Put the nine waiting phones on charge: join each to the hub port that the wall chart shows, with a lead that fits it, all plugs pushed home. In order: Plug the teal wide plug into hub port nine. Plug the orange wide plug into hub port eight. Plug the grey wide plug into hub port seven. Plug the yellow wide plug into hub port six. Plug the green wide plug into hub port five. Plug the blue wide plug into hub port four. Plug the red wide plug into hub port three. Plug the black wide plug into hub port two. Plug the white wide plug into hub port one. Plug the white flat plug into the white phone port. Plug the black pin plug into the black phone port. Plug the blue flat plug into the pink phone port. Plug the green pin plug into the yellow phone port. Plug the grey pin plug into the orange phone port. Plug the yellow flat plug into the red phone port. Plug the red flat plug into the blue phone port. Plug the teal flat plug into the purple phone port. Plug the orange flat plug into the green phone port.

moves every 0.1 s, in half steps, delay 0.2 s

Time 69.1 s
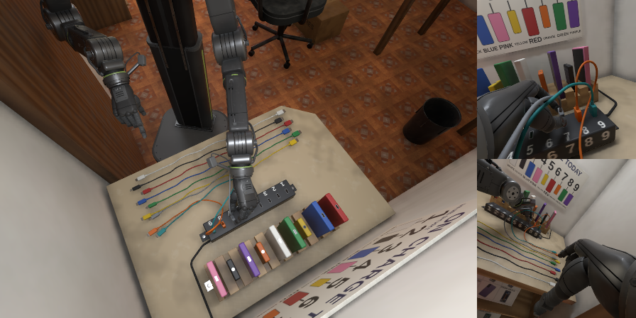C564 R431653352520595478523474406060t513489603i513588604m505536563r491533556l482533550e365635436 L495672289468581451448528581004t513472605i513448606m505463555r491465550l481466545e493630402

L499506498500520500500t501487496i502513496m500500499r500499499l501499499
L504506499502530499500t501486496i502514495m500499498r500499498
L507506502t501485495i502516494
L503506503502502499500t501484495l500499499
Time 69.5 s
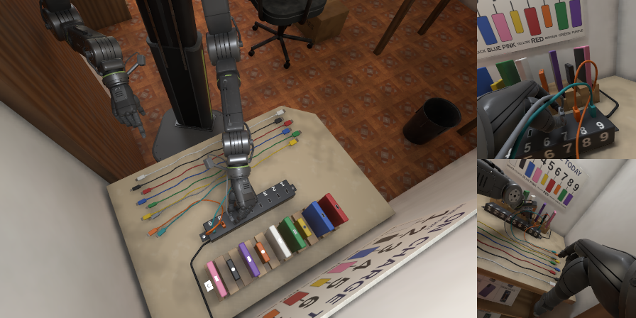C564 R431653352520595478523474406060t513489603i513588604m505536563r491533556l482533550e365635435 L494672288468581450446528580004t513471605i513448606m505463555r491465549l482466545e491630402

L499508504500488500500t500484495i502515495m500500499
L497508503500486500500r500499499
hold
hold
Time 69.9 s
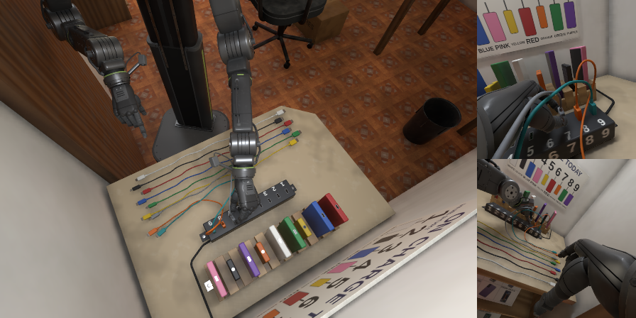C564 R432652352520596478523474406060t513489603i513588604m505536563r491533556l482533550e365635435 L495673289466581452451528582004t514471605i513448606m505462553r491464548l482465543e496629402

hold
hold
hold
hold
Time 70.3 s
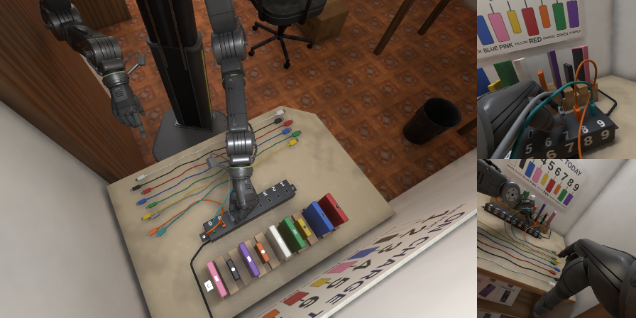C564 R431653352520595478523474406060t513489603i513588604m505536563r491533556l482533550e365635435 L495673289468581451448529581004t514471605i513448606m505462553r491463547l482464543e493629402

hold
L498500501
L498494501
L498490501
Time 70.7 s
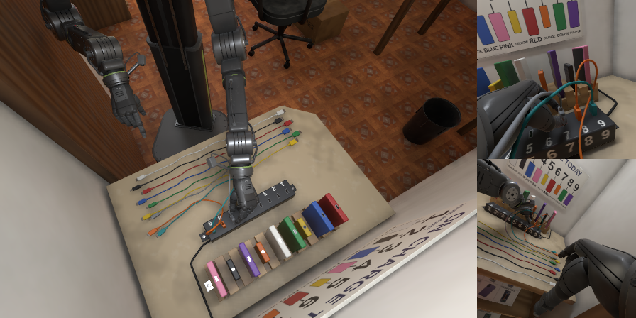C564 R431652352520595478523474406060t513489603i513588604m505536563r491533556l482533550e365635435 L495673289468581451448529581004t514471605i513448606m505462553r491463547l482464543e493629402

L498490501
L499490502t501486496i502514496
Lt501490497i501511497
Lt501491497i501509497m500500501r500501501l500501501
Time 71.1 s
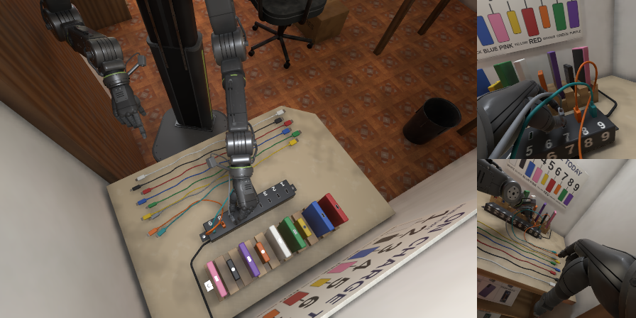C564 R431653352520596478523474406060t513489603i513588604m505536563r491533556l482533550e365635435 L495672288468581451448528581004t512471605i513448606m505462553r491463547l482464543e493630402

Li501510497m500501502r500501502
L499498502m500501503l501501502
hold
L504498505501500504500t501488497i502512497m500500501
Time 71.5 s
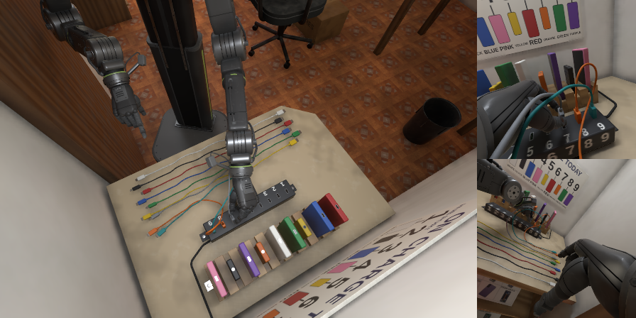C564 R431653352520596478523474406060t513489603i513588604m505536563r491533556l482533550e365635436 L495671289468581451448528581004t512472605i513448606m505463554r492464549l482465544e493630403

L513500509505502509500m500500499l500500499
L520500511506502513500m500499499r500500499e544490500
L520504511506502513500i502513496m500499499e546488500
L512504507505500511500
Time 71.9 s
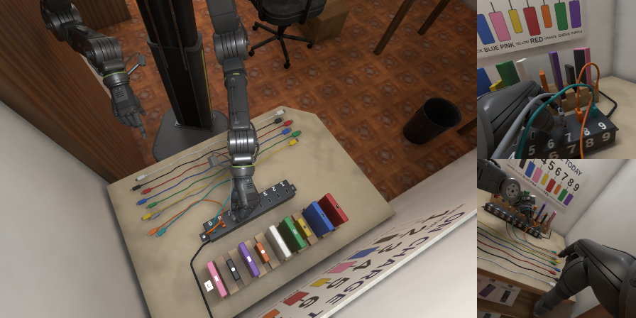C564 R431653352520595478523474406060t513489603i513588604m505536563r491533556l482533550e365635436 L496671289465581452448525581004t512471605i513448607m505463555r492464549l482466544e494630403

L496502499
L481500493
L475500491500502500500
L479500493
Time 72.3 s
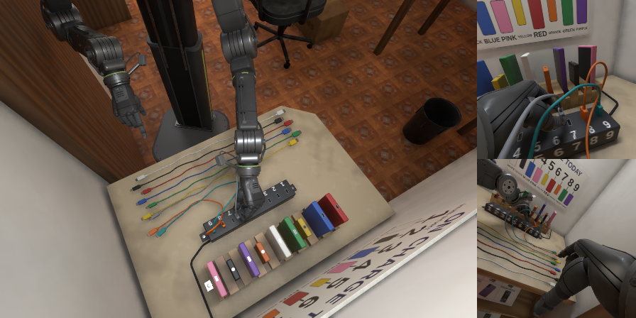C564 R431653352520596478523474406060t513489603i513588604m505536563r491533556l482533550e365635435 L497672290460580455446520582004t513471605i513448606m505462554r492465548l482466544e500628403

L491500498
L499500502t501487496i502514496m500500499r500499499l500499499
Lt501485495i502515495
Lt502483494i503517494
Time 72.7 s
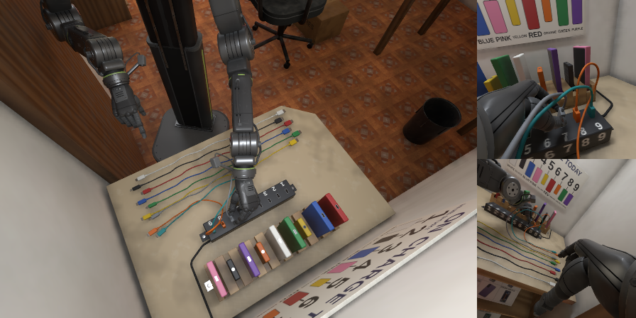C564 R431653352520595478523474406060t513489603i513588604m505536563r491533556l482533550e365635435 L494672288460580455447520582004t512471605i513448606m505462554r492465548l482466544e498628401

Lt502481493i503519493m500500499r500500499
Lt502480493i503521492
Lt502478492i503523491
L501500502498500501500t502479492i504522492
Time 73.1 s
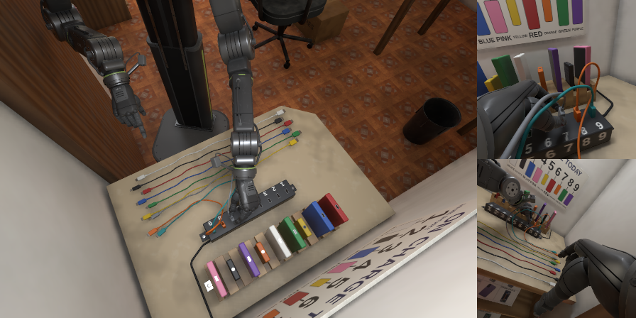C564 R431653352520596478523474406060t513489603i513588604m505536563r491533556l482533550e365635435 L495672289460580455447520582003t512471605i513448606m506462553r492464547l482465543e498628401

L502500506487498499500t502480493i504520493
L502500508477498498500t502481493
L500502506477498500500t502482494i501519493
L499502504485498500500t503487496i497514495
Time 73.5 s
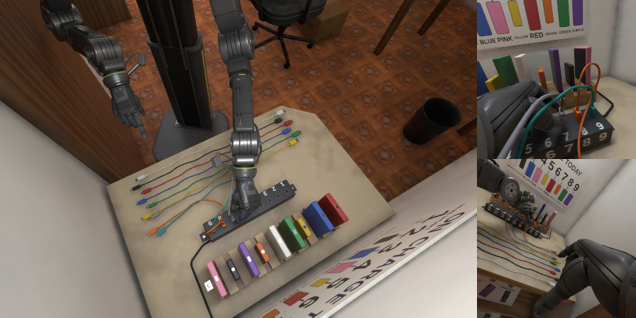C564 R431653352520596478523474406060t513489603i513588604m505536563r491533556l482533550e365635435 L495672289460578452447523582003t512470605i517448607m506462553r492464547l482465543e498628402

L497502503494488500500t504486496i497515495
L497504503500480500500t504484495i501516494
L496506501500492500500t504483494i502518493
L498506501500510500500i503518494
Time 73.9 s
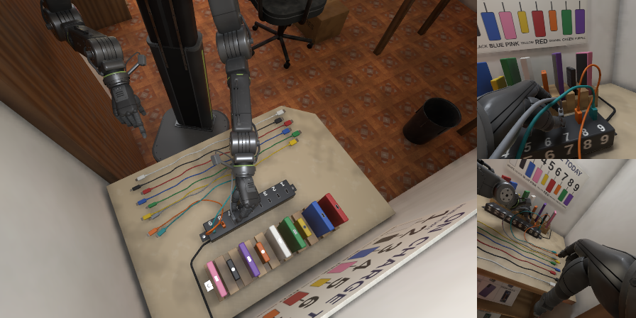C564 R431653352520596478523474406060t513489603i513588604m505536563r491533556l482533550e365635435 L495672289462574444444530577004t510471605i513448607m506462553r492464547l482465543e497629404

L502504499500526500500
L504506501502530499500
L505506503502512499500
L504506505502492499500
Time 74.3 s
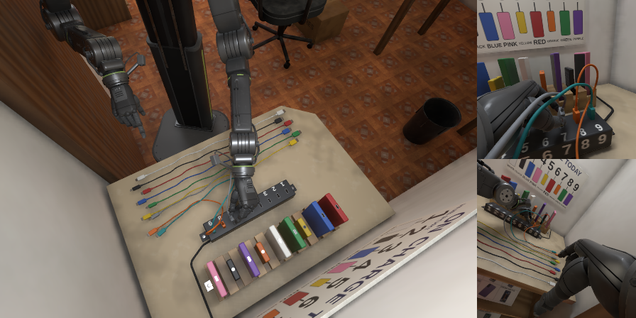C564 R431653352520595478523474406060t513489603i513588604m505536563r491533556l482533550e365635435 L494672288459573446448531580003t512470605i513447607m506462553r492464547l482465543e498629403

L498506507502484499500
hold
hold
hold
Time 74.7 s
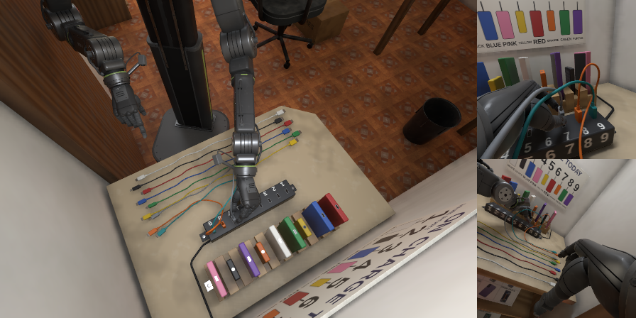C564 R431653352520595478523474406060t513489603i513588604m505536563r491533556l482533550e365635435 L495673289460574445447530579003t513470605i513447607m506462553r492464547l482465543e500628403

L501506502
hold
hold
hold
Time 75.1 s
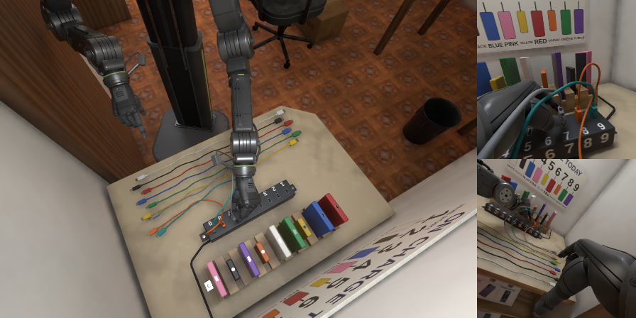C564 R431652352520595478523474406060t513489603i513588604m505536563r491533556l482533550e365635435 L495673289461574445446530579003t513470605i513447607m506462553r492464547l482465543e497629403

L498500501
L499494502
L499490502
L499488502
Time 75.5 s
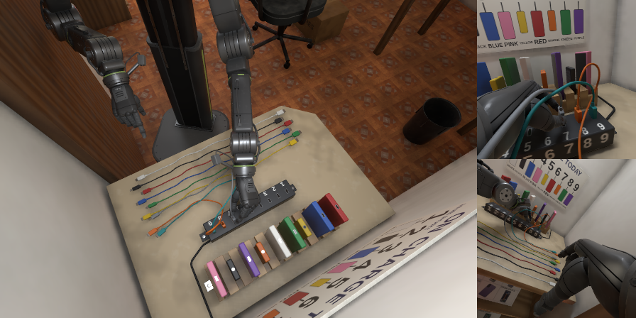C564 R431653352520595478523474406060t513489603i513588604m505536563r491533556l482533550e365635435 L495673289461574445446530579003t513470605i513447607m506462553r492464547l482465543e497629403

Lt501486496i502516495
Lt501490497i502513496
L499496502t501491498i502511497m500500502r500500501l500501501
Lt501490497r500501502
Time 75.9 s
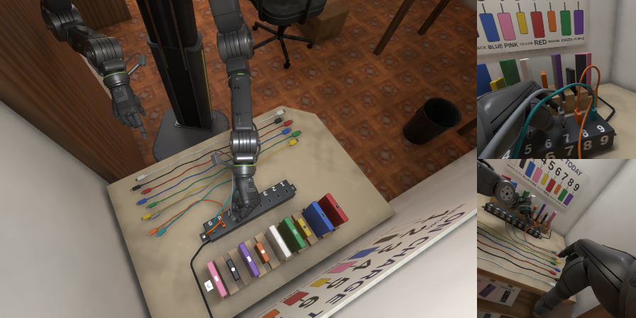C564 R431653352520596478523474406060t513489603i513588604m505536563r491533556l482533550e365635435 L495671289461574445446530579004t512471605i513447607m506462553r492464547l482465543e497629404

Lm500501502l501501502
Lm500501502
L498498501507502504500
L500496500520504511500
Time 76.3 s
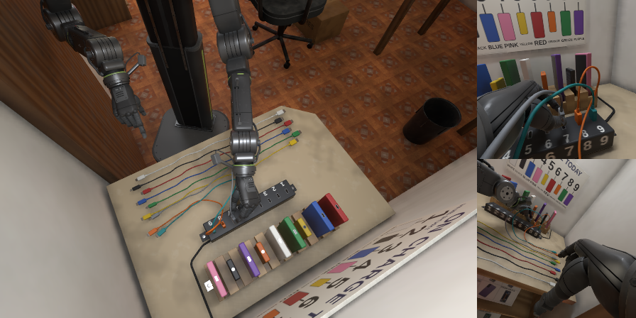C564 R431653352520596478523474406060t513489603i513588604m505536563r491533556l482533550e365635436 L495671289461574445446530579004t512471606i513447607m506463555r492465549l482466544e497629404

L499496498530508519500
L501494498537508521500t501489497i502512497r500500501
L499496498532508518500t501488496i502513496
Lt501486496i502514496m500499499r500500499l500500499
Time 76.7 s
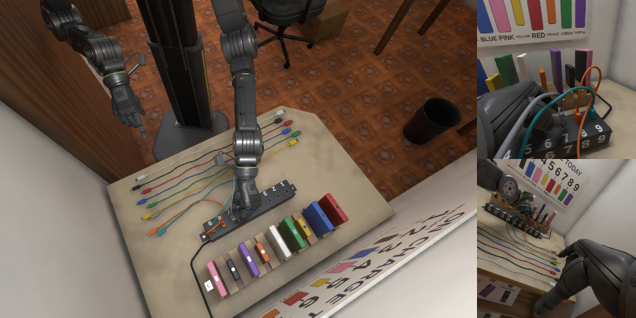C564 R431653352520595478523474406060t513489603i513588604m505536563r491533556l482533550e365635435 L495671289455577455447517583004t512471605i513448607m506463556r492465549l482466545e500628402

L499496502510502506500t501485496i501515495m500499498r500499498l500499499
Lt501489497i501511497
Lm500501500r499500500
Lm500500501r500501501l500500501
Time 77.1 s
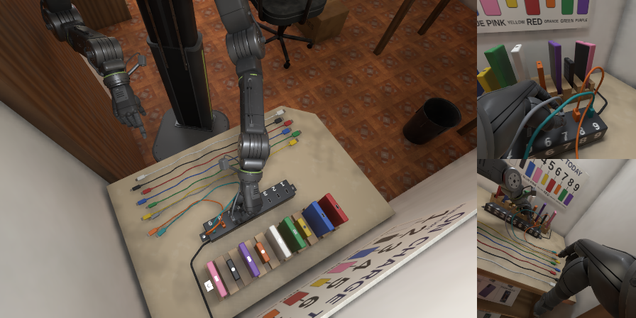C564 R431653352520596478523474406060t513489603i513588604m505536563r491533556l482533550e365635436 L495671288448579466448503585004t512471606i513448607m506462554r492464548l482466544e504624398

Ll500501501
Lm500500501
hold
L497500503502496499500
L497502505506490500500
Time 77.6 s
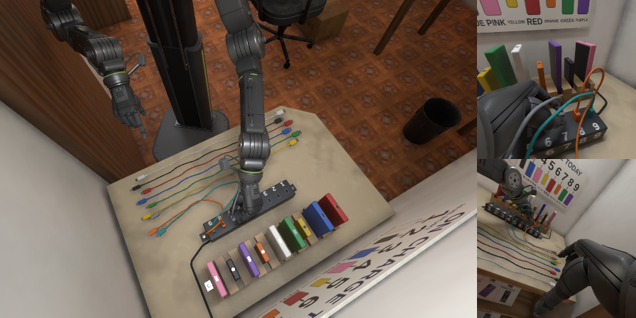C564 R431653352520596478523474406060t513489603i513588604m505536563r491533556l482533550e365635436 L495671289448579466448503585004t512471606i513447607m506463555r492465549l482466545e505624398

L497504505506490500500
L499506502
L499506502500488500500
L497504503500480500500
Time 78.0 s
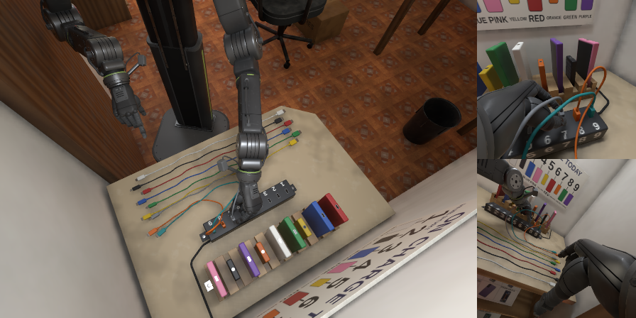C564 R431653352520596478523474406060t513489603i513588604m505536563r491533556l482533550e365635436 L495672289450579466445500583004t512471606i513447607m506463556r492465549l482466545e503625398

L497504505500488500500i501512497r500500501
L499504502500506500500t501488496i501513496
L500504500500524500500t501486496i502515495m500500499r500499499
L501504498500532500500t501485496i502516495l500499499
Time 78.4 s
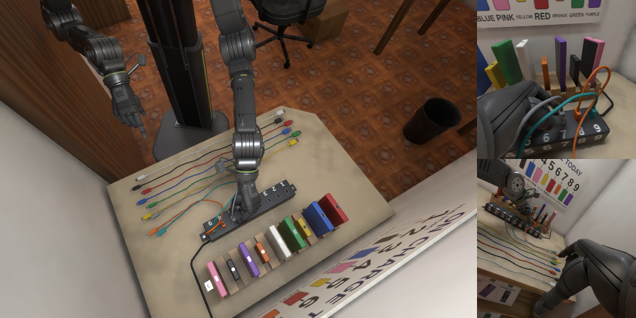C564 R431653352520595478523474406060t513489603i513588604m505536563r491533556l482533550e365635436 L495672289452579463439500579004t512471606i513447607m506463556r492465550l482466545e499626398

L502504501500518500500t502484495i503517494m500499498r500499498
L499502504500496500500t502482494i503518494l500499498
L497502505502486499500t501482494r499500499
L495502504502488499500m500500499
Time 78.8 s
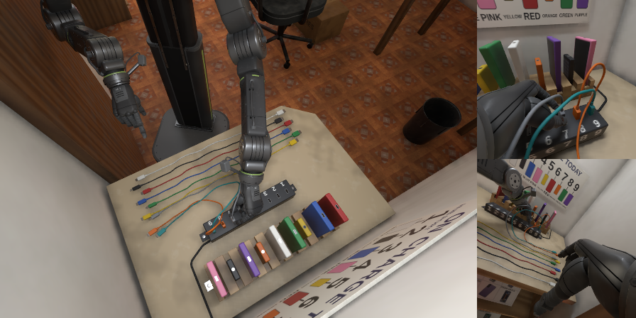C564 R431653352520596478523474406060t513489603i513588604m505536563r491533556l482533550e365635435 L495673289447579469450501586004t513471606i513448607m506462554r492464548l482465544e505623396

Lr500500499
L499502502500498500500
hold
hold
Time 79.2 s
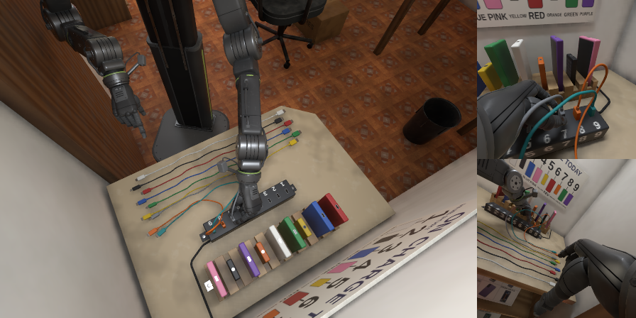C564 R431653352520595478523474406060t513489603i513588604m505536563r491533556l482533550e365635435 L495673289450579466444500583004t513471606i513448607m506462553r491464547l481465543e503625397

hold
L497504505500494500500t501479492i503521492
L495506505500490500500t503469485i506531485m500500501r500500501l501500501
L495508505t504462479i508537478
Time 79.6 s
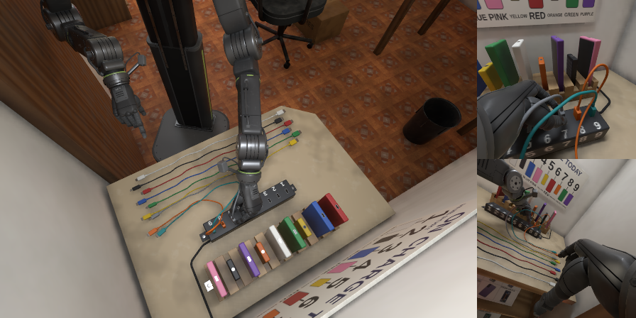C564 R431653352520595478523474406060t513489603i513588604m505536563r491533556l482533550e365635435 L495673289450579466444500583004t513471606i513448607m506462553r492464547l481465543e503625397

L493510504i508538478m499500500
L495514505497498497500t504463479m500500499r500500499
L495516505495498497500i508538477l500500499
L497518505499500498500
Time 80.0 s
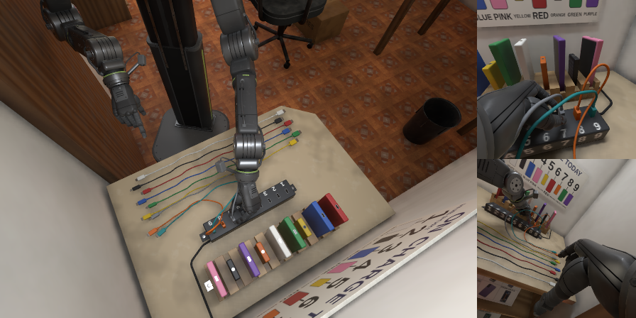C564 R431652352520595478523474406060t513489603i513588604m505536563r491533556l482533550e365635435 L495673289451579463441501580002t513469605i513448607m505462554r492464548l482465543e500626398

L499520502504500501500
L500520500509500504500
L500520500512500505500
L498520501507500502500
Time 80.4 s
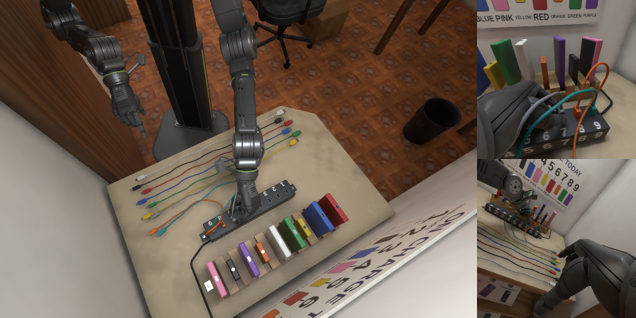C564 R431652353520595478523473406060t513489603i513588604m505536563r491533556l482533550e365635435 L495674289452579462440502580002t514468605i513447607m506462553r492464547l482465543e500626398

L496512499499500498500
L497510503
hold
L499510504
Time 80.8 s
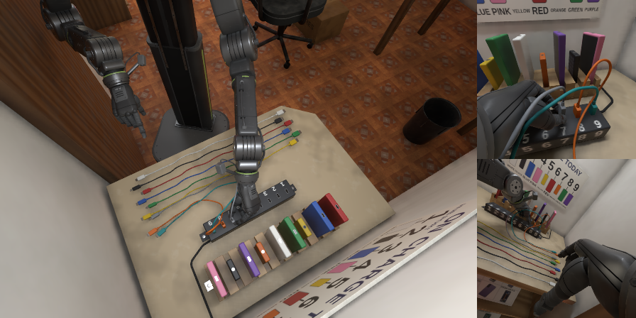C564 R431653352520595478523474406060t513489603i513588604m505536563r491533556l482533550e365635435 L495675289451579463440500580002t514468605i513447607m506462553r492464547l482465543e500626397

hold
hold
L499510502
hold
